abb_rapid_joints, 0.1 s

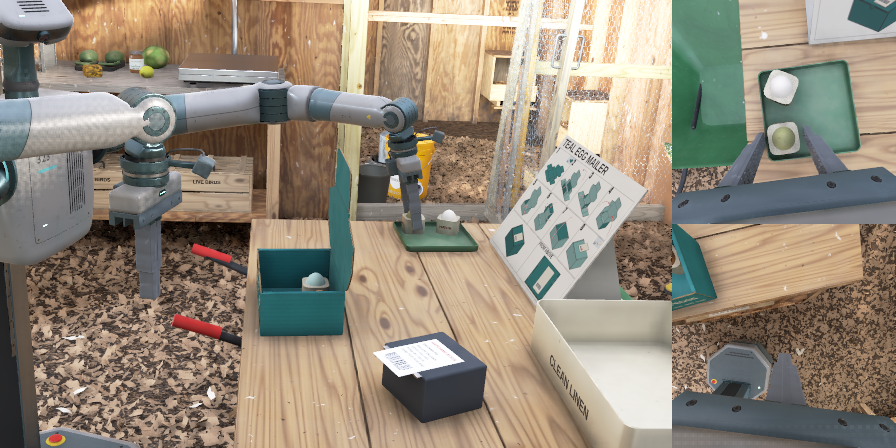R joints 132 58 -116 115 -66 91 -128, 500 -337 1012, 0 0 -100, 0 -100 0, 0. L joints 96 52 -94 70 -95 83 -138, 744 506 884, 19 9 -98, 41 -91 0, 68. Torso joints 579. Base. Camera 1038 -1306 1510, -24 91 -33, 96 27 5
T_ROB_R: MoveAbsJ [132.5,57.7,-116.3,115.3,-66.3,90.6,-127.6], vmax, fine, tool0;
T_ROB_R: g_MoveTo 0.0;
T_ROB_L: MoveAbsJ [96.3,51.7,-94.0,69.7,-95.1,83.1,-137.6], vmax, fine, tool0;
T_ROB_L: g_MoveTo 67.5;
Set_torso [579.3];
Set_base [0.0,0.0,0.0];

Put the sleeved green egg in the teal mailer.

T_ROB_L: MoveAbsJ [96.3,51.7,-94.0,69.7,-95.0,83.1,-137.6], vmax, fine, tool0;
T_ROB_L: g_MoveTo 65.1;
Set_base [0.0,0.1,0.0];
